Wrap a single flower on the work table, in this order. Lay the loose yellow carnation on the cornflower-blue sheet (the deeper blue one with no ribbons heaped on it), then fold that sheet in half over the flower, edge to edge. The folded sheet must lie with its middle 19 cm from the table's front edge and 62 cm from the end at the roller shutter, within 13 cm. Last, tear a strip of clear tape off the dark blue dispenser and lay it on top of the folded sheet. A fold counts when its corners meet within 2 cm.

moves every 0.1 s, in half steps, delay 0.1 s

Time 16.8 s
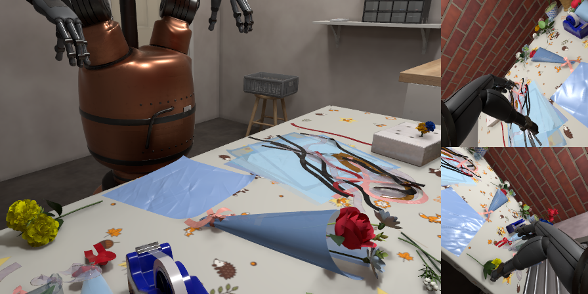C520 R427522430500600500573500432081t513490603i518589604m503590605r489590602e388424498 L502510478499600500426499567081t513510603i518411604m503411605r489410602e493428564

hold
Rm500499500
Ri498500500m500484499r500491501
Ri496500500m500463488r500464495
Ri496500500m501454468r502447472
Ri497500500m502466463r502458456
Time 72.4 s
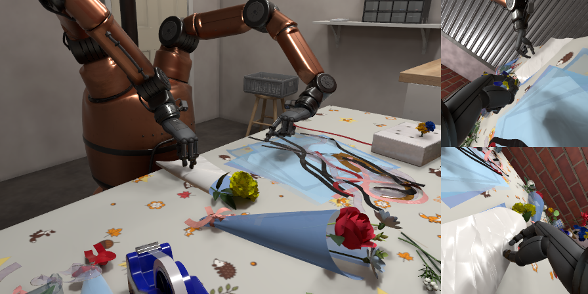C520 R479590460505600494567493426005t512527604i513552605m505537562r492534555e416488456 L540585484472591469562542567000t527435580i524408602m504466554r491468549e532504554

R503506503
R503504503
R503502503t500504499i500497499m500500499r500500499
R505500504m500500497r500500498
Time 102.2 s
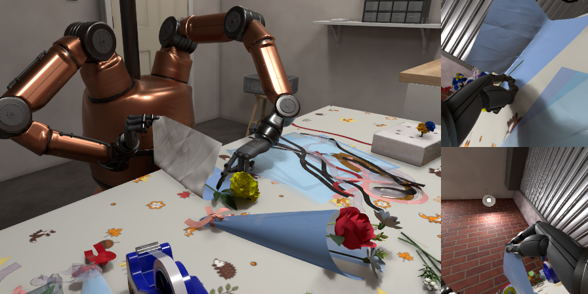C520 R458567478593470480464428440000t511537605i514545606m505537558r492535551e368563469 L512601461481597482571526566000t527435580i524408602m504466554r491468549e517511533

L500500500
L500502500
L500504500
hold
hold
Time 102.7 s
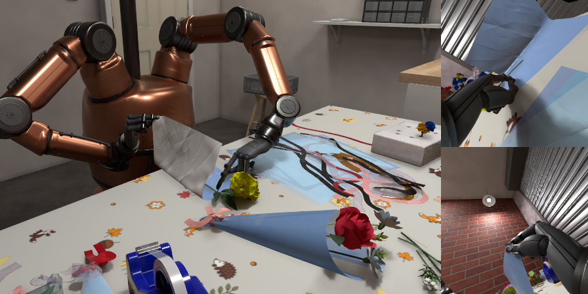C520 R458567478593470480464428440000t511537605i514545606m505537558r492535551e368563469 L512601461481597482571526566000t527435580i524407602m504466554r491468549e517511533

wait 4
L501500496
L504500493i499502501
L504502493
L506500493
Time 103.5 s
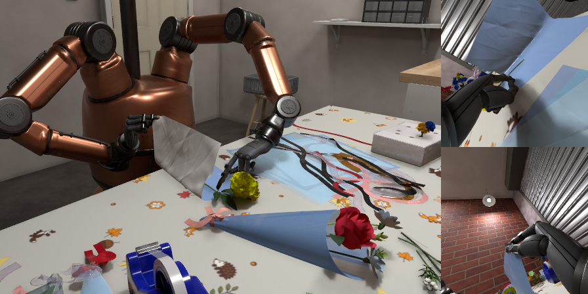C520 R458567478593470480464428440000t511537605i514545606m505537558r492535551e368563469 L512601460481596482571526566000t527435580i524407602m504466554r491468549e516512533

L506500493
L504502495
hold
hold
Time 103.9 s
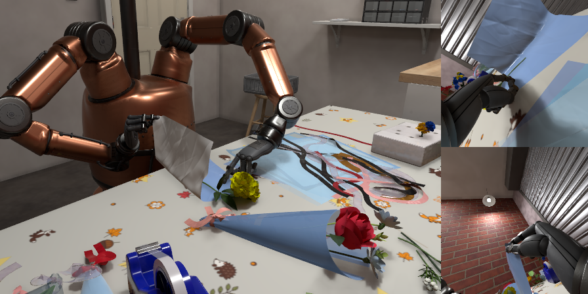C520 R458567478593470480464428440000t511537605i514545606m505537558r492535551e368563469 L513601459481596482571526566000t527435580i524407602m504466554r491468549e516514532

Li499503501
hold
hold
hold
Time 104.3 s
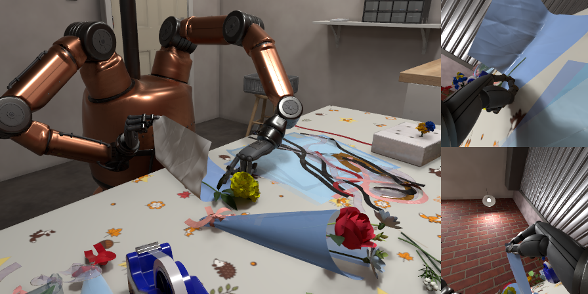C520 R458567478593470480464428440000t511537605i514545606m505537558r492535551e368563469 L513601459481596482571526566000t527435580i524407602m504466554r491468549e516514532

hold
Li499503501
hold
hold
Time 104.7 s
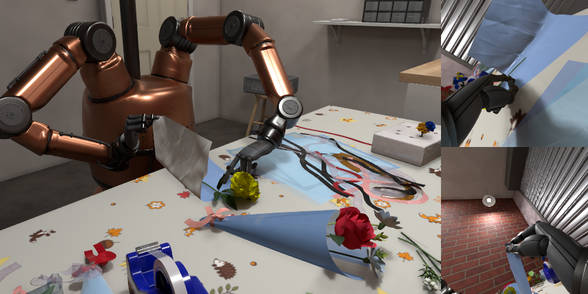C520 R458567478593470480464428440000t511537605i514545606m505537558r492535551e368563469 L513601459481596482571526566000t527435580i524407602m504466554r491468549e516514532

Li499504501
R500500500502498499500 L501498502
R500500500503498497500 L507484506
R502500501503500497500 L515470514500500500500
R507498504499500502500 L531460529497498503500i501499500
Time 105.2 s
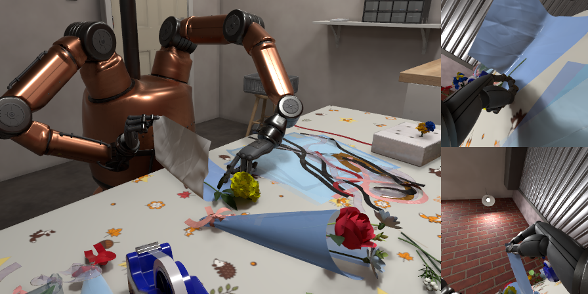C520 R458567478593469481464430439000t511537605i514545606m505537558r492535551e369564469 L514599460481597482571526566000t527435580i523411603m504466554r491468549e517510534

R516498511493500511500 L548460544495496505500i501497499
R529502516488502520500 L563464557493496509500
R536504520484502527500 L572468563491494510500
R542508522481502530500 L572470563491494510500e538492550
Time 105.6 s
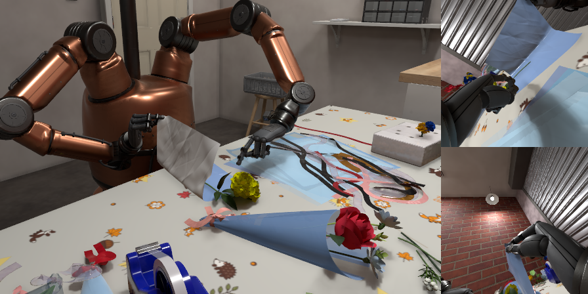C520 R463568481596478481471423444000t511537605i514545606m505537558r492535551e371563467 L526591470477595477567532567000t527435580i524408602m504466554r491468549e526505544

R542512522481502530500 L566472560491494510500e531496544
R540516521481502530500 L557476549492494508500
R540520521481502532500 L544482537495496505500
R536524518481502532500 L522490518
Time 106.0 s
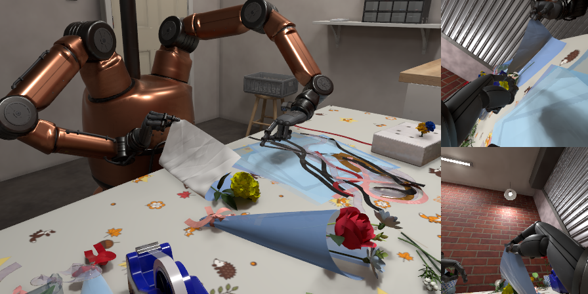C520 R472572485598498481490411456000t511538605i514545606m505537558r492535551e375562465 L539585482472591470562541567000t527435580i524408602m504466554r491468549e531504553

R535528518481502530500 L505498505499500502500
R533530517481500530500
R531532517483500533500
R527534514483500533500
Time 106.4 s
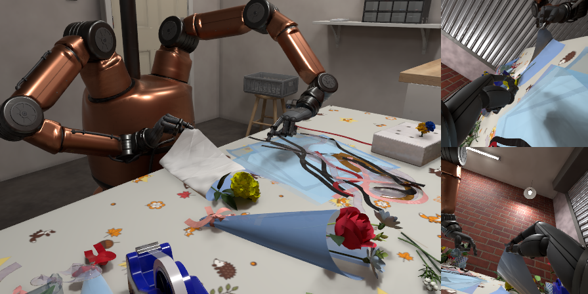C520 R480579489596518479511405469000t511538605i514546606m505537558r492535551e379562463 L541584483471591469561542567000t527435580i524408602m504466554r491468549e532505554

R527536514481498530500
R524536511484500529500
R518534509487500525500
R512528508488500522500
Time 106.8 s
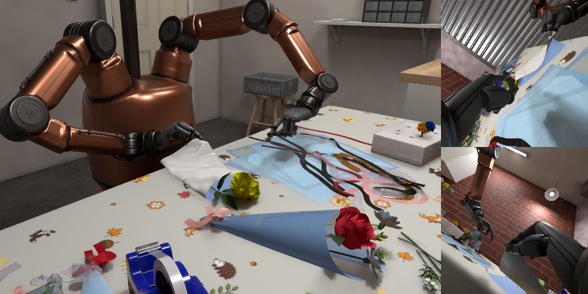C520 R485587491591535476531407480000t511538605i514546606m505537558r492535551e382562462 L541584483471591469561542567000t527435580i524408602m504466554r491468549e532505554

R507522504489500518500
R505516504493500511500
R503510503496500507500
hold
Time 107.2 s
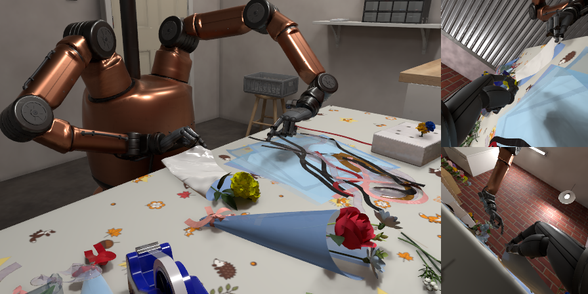C520 R487592492586544473542410488000t511538605i514546606m505537558r492535551e385562461 L541584483471591469561542567000t527435580i524408602m504466554r491468549e532505554

R500500500
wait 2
R501504502
R503508503
R503510503
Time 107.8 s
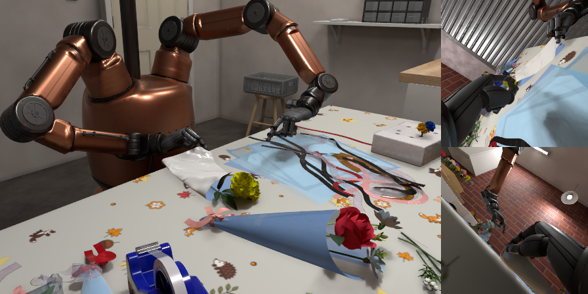C520 R488593493585545473544411488000t511538605i514546606m505537558r492535551e385562461 L541584483471591469561542567000t527435580i524408602m504466554r491468549e532505554

R505510504
R505508505
R503506503
hold
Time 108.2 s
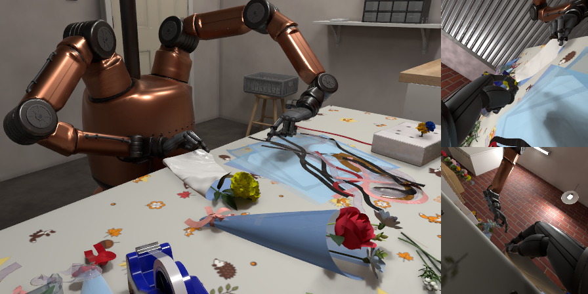C520 R489595494585545473544411488000t511538605i514546606m505537558r492535551e386564462 L541584483471591469561542567000t527435580i524408602m504466554r491468549e532505554

hold
hold
R501500502
R503500503
R506500502
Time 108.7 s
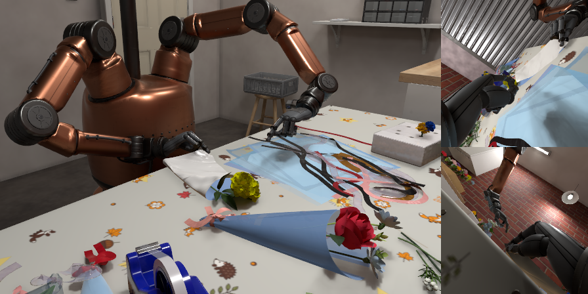C520 R489596494585545473544411488000t511538605i514546606m505537558r492535551e387565462 L541584483471591469561542567000t527435580i524408602m504466554r491468549e532505554

R506500502
R505500504
R503500503
hold
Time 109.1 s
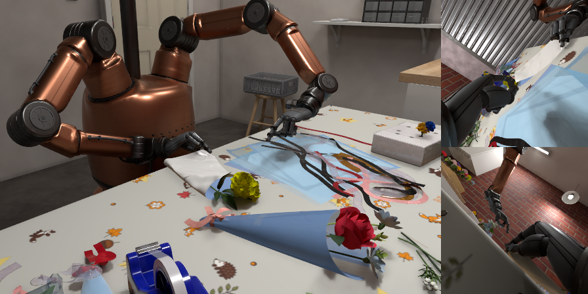C520 R490596494585545473544411488000t511538605i514546606m505537558r492535551e388565462 L541584483471591469561542567000t527435580i524408602m504466554r491468549e532505554

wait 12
R500498500
Rt502505499i501495499
R500496500t502498500i500500499m500499502r500499502
R500494500t501491500i499505499m500499503r500499504
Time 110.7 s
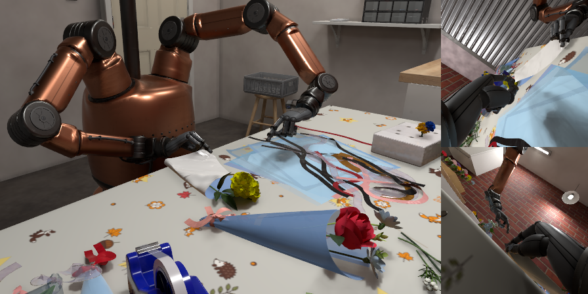C520 R490596494585545473544411488000t511537605i514546606m505537558r492535551e388565462 L541584483471591469561542567000t527435580i524408602m504466554r491468549e532505554

R499494502t501489499i499506499m500500504
R499496502t501491498i499507498
R500498500t501495500i500504500
Rt500499500
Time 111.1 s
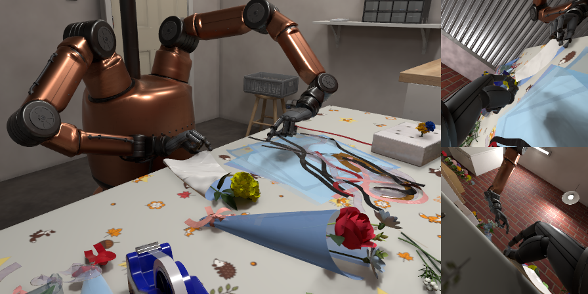C520 R490595495585546473544411488003t512528604i513550605m505537562r492534555e388565462 L541584483471591469561542567000t527435580i524408602m504466554r491468549e532505554

hold
hold
hold
R493496502
R485494502
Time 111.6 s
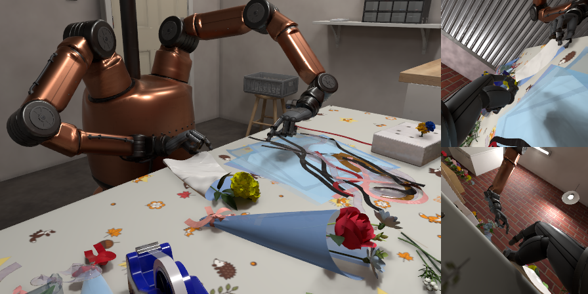C520 R490595495585546473544411488005t512527604i513552605m505537562r492534555e387565462 L541584483471591469561542567000t527435580i524408602m504466554r491468549e532505554

R474496503502494501500
R466500503504488501500
R462500502504486501500
R461498500502484501500
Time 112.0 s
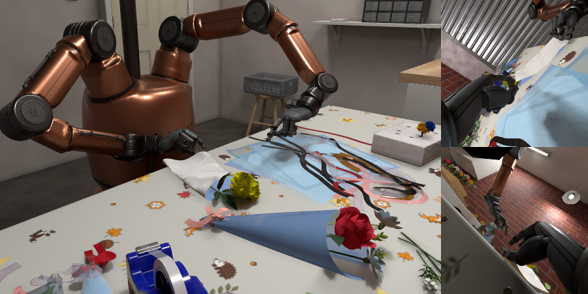C520 R483594495586547480545412490005t512527604i513552605m505537562r492534555e383559460 L541584483471591469561542567000t527435580i524408602m504466554r491468549e532505554

R462496496
R462494487
R454486477501500504500
R447480467502502509500e450434494
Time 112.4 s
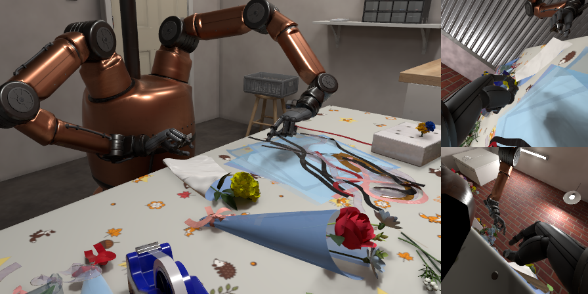C520 R474593493586548484547412491005t512527604i513552605m505537562r492534555e376549458 L541584483471591469561542567000t527435580i524408602m504466554r491468549e532505554

R445478452503502513500
R445478437502502515500
R455484431503504513500
R469490433503502511500
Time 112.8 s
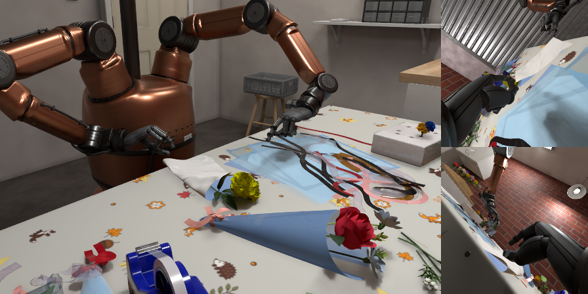C520 R462589480580557483556418488005t512527604i513552605m505537562r492534555e368529457 L541584483471591469561542567000t527435580i524408602m504466554r491468549e532505554

R478492444502502509500
R486494461502502507500
R491498479
R498500493499500502500
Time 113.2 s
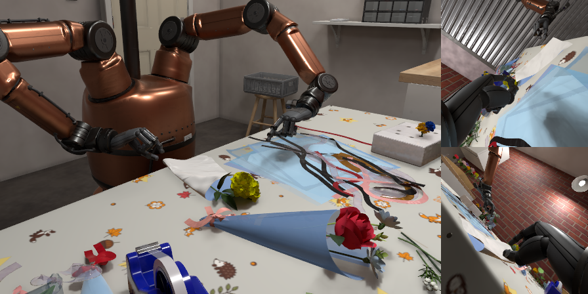C520 R458588471577561484560421486005t512527604i513552605m505537562r492534555e367519457 L541584483471591469561542567000t527435580i524408602m504466554r491468549e532505554

R500500500
hold
hold
hold
R514506502
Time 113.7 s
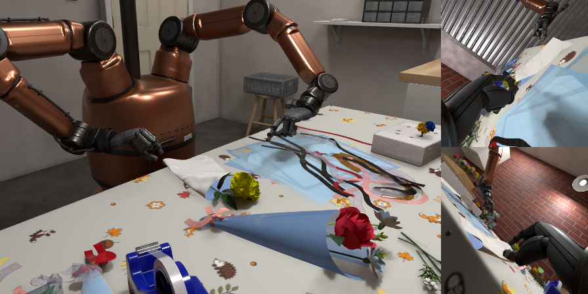C520 R458588470577562483560421487005t512527604i513552605m505537562r492534555e367519457 L541584483471591469561542567000t527435580i524408602m504466554r491468549e532505554

R527512501
R527514501
R520512503
R515510504
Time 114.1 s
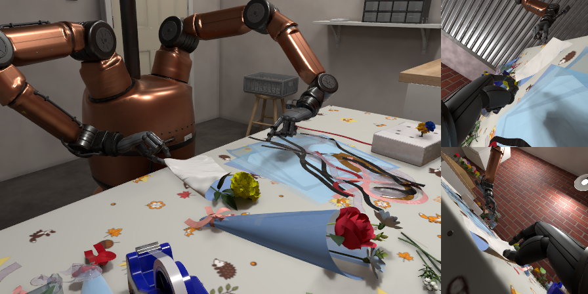C520 R463590471577562484560421487005t512527604i513552605m505537562r492534555e370523455 L541584483471591469561542567000t527435580i524408602m504466554r491468549e532505554

R513508506
R512506508
R512506508
R507504504
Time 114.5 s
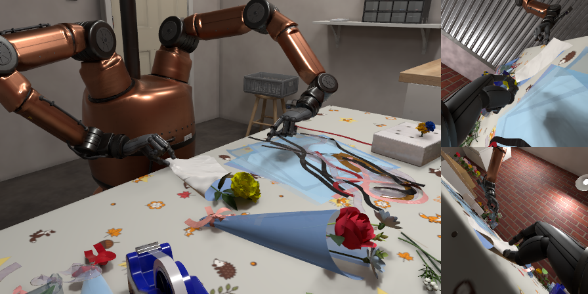C520 R466592472577562483560421487005t512527604i513552605m505537562r492534555e372527455 L541584483471591469561542567000t527435580i524408602m504466554r491468549e532505554

R501500502
R494490498
R489480495
R480468490
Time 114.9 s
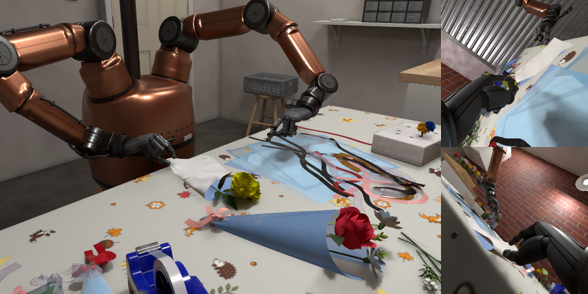C520 R465591472577562483560421487005t512527604i513552605m505537562r492534555e372525455 L541584483471591469561542567000t527435580i524408602m504466554r491468549e532505554

R472464488
R480476490
hold
R500500500
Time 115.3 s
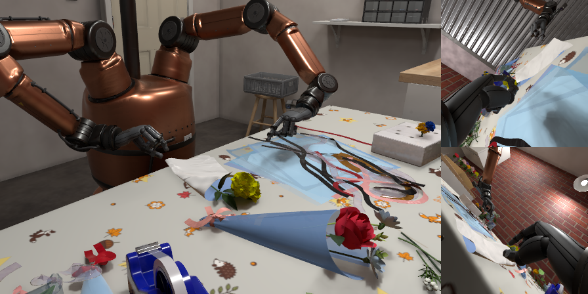C520 R462586470577562483560421487005t512527604i513552605m505537562r492534555e370518456 L541584483471591469561542567000t527435580i524408602m504466554r491468549e532505554

hold
R499500504499502498500t500495500i499505500
R496502524498502493500
R491506547497502487500
